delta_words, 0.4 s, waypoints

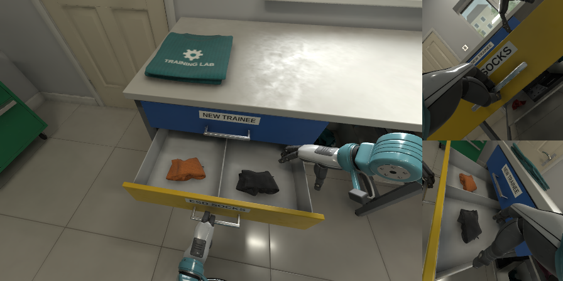R 260 463 243, 0 100 0, -64 0 77, 96, tips 15 -12 123, 21 106 124, 4 106 125. L -3 606 149, 16 71 68, -17 70 -69, 0, tips 17 -39 124, 21 -50 124, 5 -45 123. Base. Head 0 52. Camera 1147, 0 79 62, 100 0 0

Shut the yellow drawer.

R right 4 near 2 tipaway 0t500500501i500501500m500500500 L right 1 up 3 near 3 tipaway 0t503479492i498519490m500503498 B500500500
